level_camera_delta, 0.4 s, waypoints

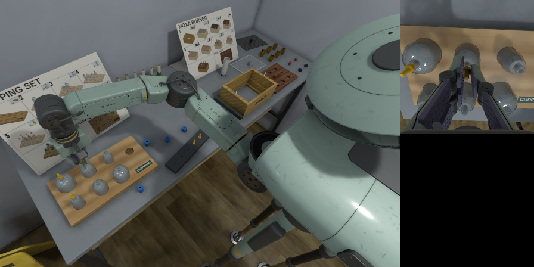R -327 685 376, 0 100 0, 70 0 72, 9. Base. Camera 1610, 9 79 61, 99 -11 0

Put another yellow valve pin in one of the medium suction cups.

R500501500500500500515 B500500500
